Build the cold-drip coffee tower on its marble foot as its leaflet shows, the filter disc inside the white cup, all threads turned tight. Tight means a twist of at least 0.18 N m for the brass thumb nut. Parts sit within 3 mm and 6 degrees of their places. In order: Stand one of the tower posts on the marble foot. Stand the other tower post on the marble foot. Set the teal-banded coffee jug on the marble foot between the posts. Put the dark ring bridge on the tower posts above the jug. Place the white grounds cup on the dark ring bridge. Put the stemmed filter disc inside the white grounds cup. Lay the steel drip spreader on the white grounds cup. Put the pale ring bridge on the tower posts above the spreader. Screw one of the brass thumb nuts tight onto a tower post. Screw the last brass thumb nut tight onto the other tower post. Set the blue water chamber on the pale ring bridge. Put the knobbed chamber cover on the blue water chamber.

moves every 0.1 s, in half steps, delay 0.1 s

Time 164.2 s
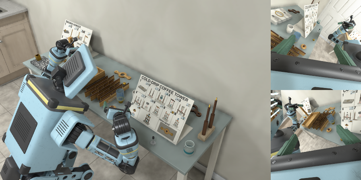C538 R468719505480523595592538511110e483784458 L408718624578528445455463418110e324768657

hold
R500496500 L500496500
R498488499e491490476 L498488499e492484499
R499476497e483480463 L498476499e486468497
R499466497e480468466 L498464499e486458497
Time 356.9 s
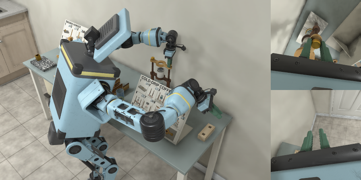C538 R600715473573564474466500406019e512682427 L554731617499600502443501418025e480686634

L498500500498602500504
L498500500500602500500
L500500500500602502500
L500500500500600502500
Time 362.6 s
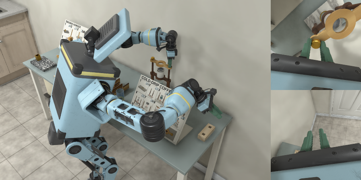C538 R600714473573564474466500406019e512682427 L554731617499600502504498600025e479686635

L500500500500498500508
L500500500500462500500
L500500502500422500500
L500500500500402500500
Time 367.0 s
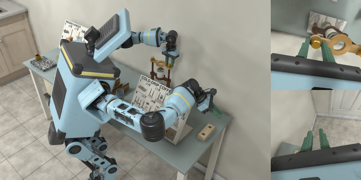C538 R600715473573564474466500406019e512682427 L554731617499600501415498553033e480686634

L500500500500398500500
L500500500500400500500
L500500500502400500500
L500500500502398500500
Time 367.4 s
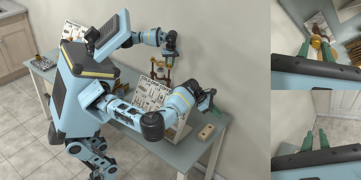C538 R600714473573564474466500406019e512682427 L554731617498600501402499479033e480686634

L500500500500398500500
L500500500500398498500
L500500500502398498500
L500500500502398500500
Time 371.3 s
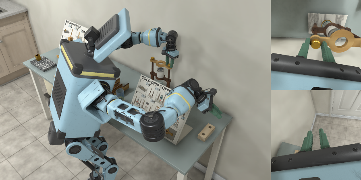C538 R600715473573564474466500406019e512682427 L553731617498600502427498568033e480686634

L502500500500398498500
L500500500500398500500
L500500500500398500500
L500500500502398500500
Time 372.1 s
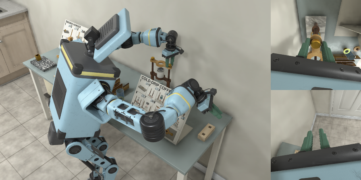C538 R600715473573564474466500406019e512682427 L554731617499600501429500429033e479686635

L500500500502398500500
L500500500500406500486
L500500500500438500500
L500500500500480500500
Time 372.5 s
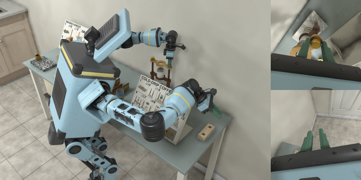C538 R600714473573564474466500406019e512682427 L554731617498600501487501401025e480686634

L500500500500534500500
L500500500500578500500
L500500500500596500500
L500500500498600500490
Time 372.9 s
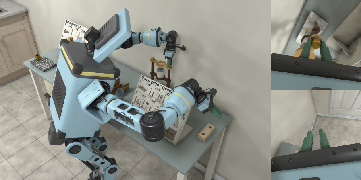C538 R600714473573564474466500406019e512682427 L554731617499600502444501417025e479686634

L500500500498600500500
L500500500498598500500
L500500500498598502500
L500500500500600502500
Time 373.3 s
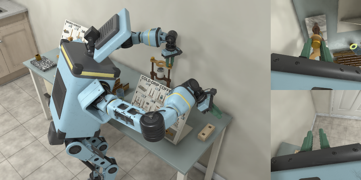C538 R600714473573564474466500406019e512682427 L554731617499600501403499478025e479686635

L498500498500600502500
L498500500498598502500
L500500500498598502500
L500500500500598502500
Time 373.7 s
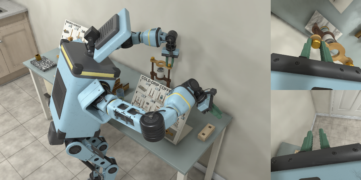C538 R600715473573564474466500406019e512682427 L554731617499600501413498550025e479686634

L498500500500600500500
L498500500500594500500
L498500500500560500500
L498500500500524502500
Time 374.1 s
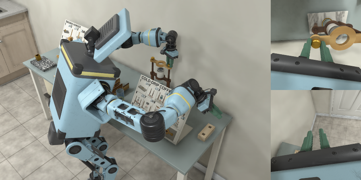C538 R600715473573564474466500406019e512682427 L554731617499600501458498591026e479687635

L500500502
hold
hold
L498500500500502500511
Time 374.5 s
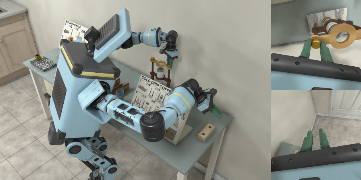C538 R600715473573564474466500406019e512682427 L554731617498600501459498591025e480687634

hold
hold
hold
L502500500502492500500
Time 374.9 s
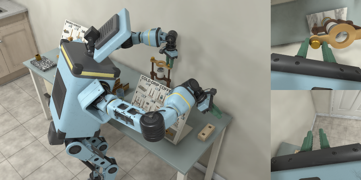C538 R600714473573564474466500406019e512682427 L553731617498600501460498592036e479687634

L500500500502458500500
L500498500500422500500
L500500500500406498500
L500500500500402498500
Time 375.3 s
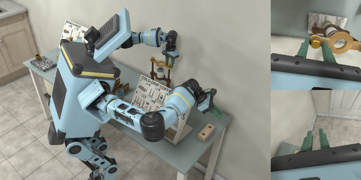C538 R600714473573564474466500406019e512682427 L554731617499600501422498562036e479686634

L500500500500402500500
L500500500500400500500
L500500500502402500500
L500500502502402500500
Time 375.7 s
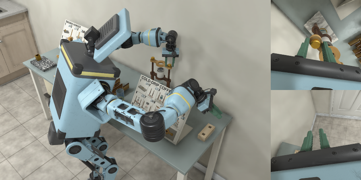C538 R600715473573564474466500406019e512682427 L554731617499600502400499492036e479686634

L500500500500402500500
L500500500500402500500
L500500500500400500500
L500500500502408500500
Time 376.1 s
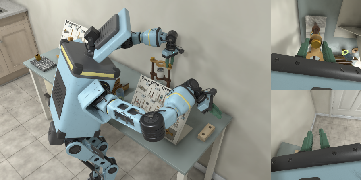C538 R600714473573564474466500406019e512682427 L554731617498600501432500426036e480686634

L500498500502444500500
L500496498
L500496500500498498500
L500498500
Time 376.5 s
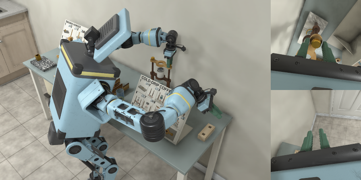C538 R600715473573564474466500406019e512682427 L554731617499600502453501412036e479686634

L500500500500500500500
hold
hold
R489500517500492502540 L500478500
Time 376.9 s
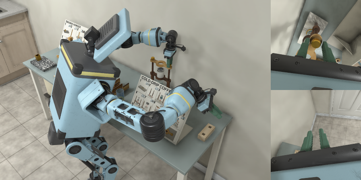C538 R600715473573564474466500406019e512682427 L554731617499600502453501412036e479686634

R476498541502484506540 L500452502
R463494560504476508540 L496430508498496496500
R454494574501468510540 L489426517494492492500
R450494579501464510533 L478436535493486486500e460466564
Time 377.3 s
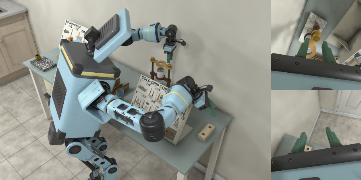C538 R593714485572568487483500401069e512682427 L553717619502600500455501410036e478680636

R447494583501464510500 L471454547491480479500e443482591
R443492583501464510500e504484508 L467464552489478475500
R443494581500464508500e505482510 L467468552491478475500
R442492579500464508500e507482512 L469468552493476476500
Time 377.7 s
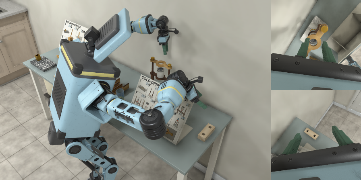C538 R581712503568573507510500401088e513678429 L546708629520598495470501405036e464677655

R440492577500464508500e509480517 L469470552493476474500
R438494577498464508500 L469474552493478474500
R436492579498464506500 L467472554495478474500
R434492576500464506500 L465472556497478476500
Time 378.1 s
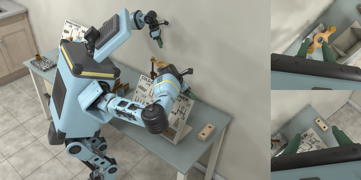C538 R567710520560576524537500407088e515674433 L539702641540592497488502401036e449679669

R432490572500464504500 L463470558497478476500
R428490572498464504500e515476527 L461466560499476476500
R426490570498464504500e512470531 L455464562501474476500
R424490570500462502500e512474533 L448460563501474478500
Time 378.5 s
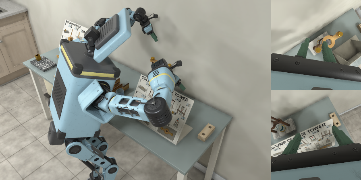C538 R552708536550578538560500420088e519669439 L531695654557582505506502400036e433680678

R422490568500462500500e512476533 L440458565501474482500
R420492566502464500500e514478537 L435456560503476488500
R420492564502464500500e514478539 L431454558502478492500
R420498562500462500500e516480541 L431454558502476492500
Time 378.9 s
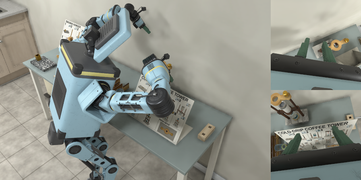C538 R535706551538578550580500440088e521664447 L517685668563576517525501403036e417680683

R420504562500462502500e518482545 L432456564503474490500
R423510560500464502500e519486549 L438454567507474486500
R425516556500464500500e519490549 L444460565507476484500
R425524552500462500500e519496553 L457468554507480486500
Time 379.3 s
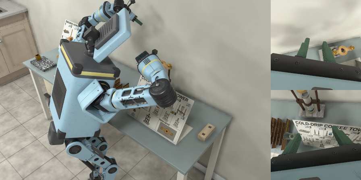C538 R517708565522578558594500465088e526661458 L503675682566568532543501410036e404680684

R427528550500462502500e519500557 L470474540507484488500
R431538548500464502500e521506563 L485486521
R433546546498464502500e522512567
R436556543498464500500e522520569
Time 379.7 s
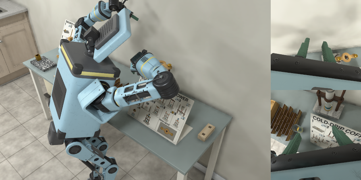C538 R502716576505579561600500492088e530661472 L499672688567563539549501413036e400681684

R440566539498464500500e520528571 L502502500500498500500
R442574535496464500500
R444582533496464500500
R446584533496464500500e512546577
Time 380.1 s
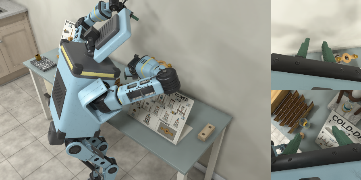C538 R489732584488581558598500520088e534669489 L499672688567563539550501413036e400681684

R448586533496466500500e508546577
R448588533496468498500e502550580
R450588531496468498500e498552576
R456576530496474498500e492548570
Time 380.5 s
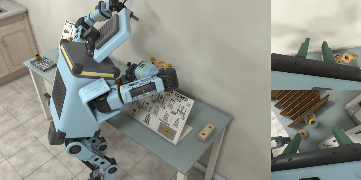C538 R477752591476583550590500544088e535680506 L499672688567563539550501413036e400681684

R465564526498482500500e491544556
R477546519500490500500
R487530513500494500500
R496516506
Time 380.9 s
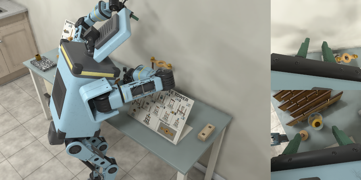C538 R472763596471584547585500553088e533687516 L499672688567563539550501413036e400681684

hold
R500500500
hold
R498502502
R493516510
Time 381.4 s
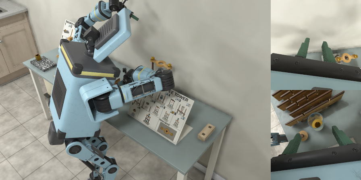C538 R472764596471584547585500553088e533688516 L499672688567563539550501413036e400681684

R489530517
R487542523
R487546525e486536533
R486548527e484536535
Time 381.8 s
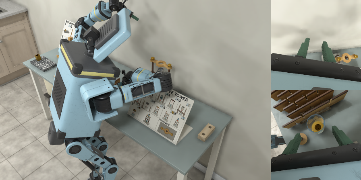C538 R469772601471584546585500553088e531695522 L499672688567563539550501413036e400681684

R484548527e482538533
R483546525
R487540523
R491530516
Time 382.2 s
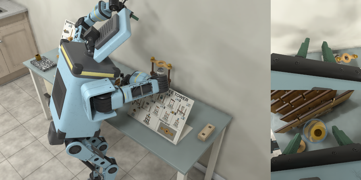C538 R465782606471584546585500553088e527704528 L499672688567563539550501413036e400681684

R495516510
R498508504
hold
hold
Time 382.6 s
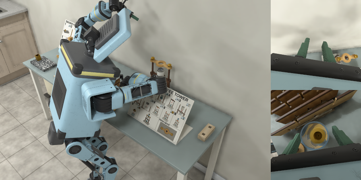C538 R465785608471584546585500553088e526706530 L499672688567563539550501413036e400681684

hold
R500500500500500498460
R500500500500500498460
R498500500500500500460
R500500500500500500460
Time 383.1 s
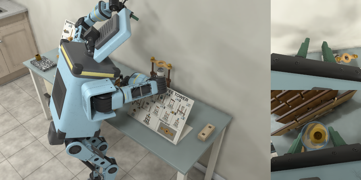C538 R465785608472584546585500553057e526706530 L499672688567563539550501413036e400681684

R500500500500500500460
R500500500500500500490
R500488500500500500490
R500466500500500502490
R506440504500504502500e508454494
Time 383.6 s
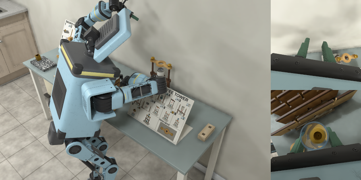C538 R465783608471584546585500553057e527704529 L499672688567563539550501413036e400681684

R518422509500510500500e508442492
R529412518502516500500e509440488
R537412522502522502500e507444484
R545414526502526502500e505448484
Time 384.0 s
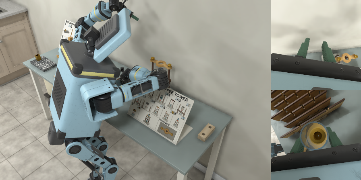C538 R469766610475583550589500545057e529691527 L499672688567563539550501413036e400681684

R549414527502526500500
R553420525502526500500
R561422523502528500500
R569428518502526500500
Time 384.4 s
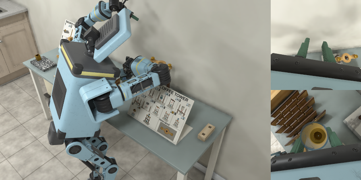C538 R481747616485582555597500526057e529681523 L499672688567563539550501413036e400681684

R573434512502524500500e503462474
R582440506504524500500e506464466
R586448501504522500500
R590452497502520500500
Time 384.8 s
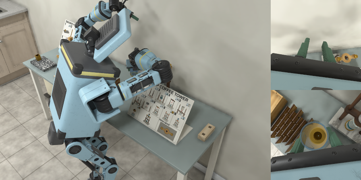C538 R498733618496581558600500507057e531674515 L499672688567563539550501413036e400681684

R590452495500520498500
R586448495500522498500
R583444493498522500500
R577444490496520500500
